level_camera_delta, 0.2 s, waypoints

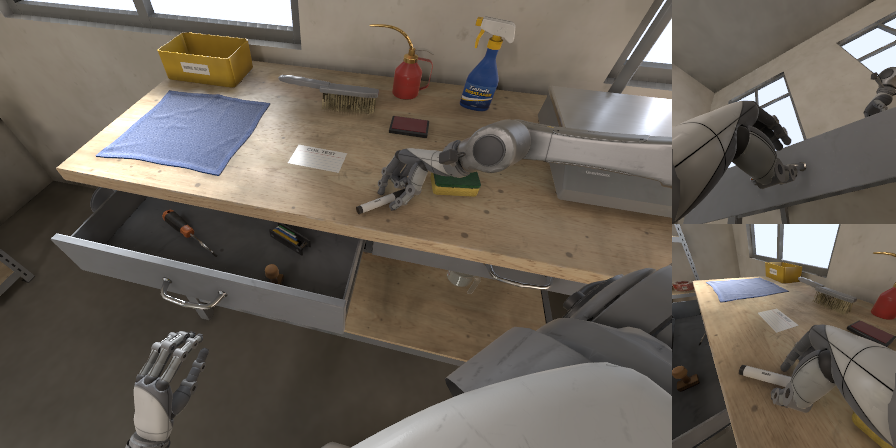R 111 499 505, -47 86 -20, -41 -2 91, 17, tips 15 28 134, 16 75 135, 7 47 81, -11 43 72. L -253 616 230, 35 14 93, 14 97 -20, 32, tips 15 -26 134, 25 -75 135, 6 -75 135, -11 -75 131. Camera 669, 0 76 65, 100 0 0

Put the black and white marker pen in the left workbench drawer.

R498500500500499500491t501506500i500492500m500500501r500500499 L500500501499500500501t500500500i500499501m500500500r500499500
